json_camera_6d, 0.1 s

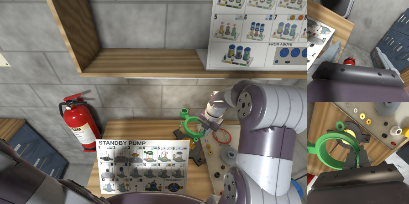R 259 150 680, 2 71 71, 71 49 -51, 13. L -384 343 493, 1 72 69, -96 20 -20, 94. Base. Camera 805, 0 -72 -69
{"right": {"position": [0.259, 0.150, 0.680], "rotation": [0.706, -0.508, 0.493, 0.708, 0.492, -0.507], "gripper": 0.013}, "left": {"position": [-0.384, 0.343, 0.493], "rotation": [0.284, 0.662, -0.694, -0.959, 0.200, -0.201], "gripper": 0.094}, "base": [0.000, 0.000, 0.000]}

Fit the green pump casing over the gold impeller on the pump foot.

{"right": {"position": [0.248, 0.151, 0.681], "rotation": [0.706, -0.504, 0.498, 0.708, 0.498, -0.500], "gripper": 0.000}, "left": {"position": [-0.383, 0.342, 0.493], "rotation": [0.284, 0.662, -0.693, -0.959, 0.200, -0.202], "gripper": 0.094}, "base": [0.000, 0.000, 0.000]}
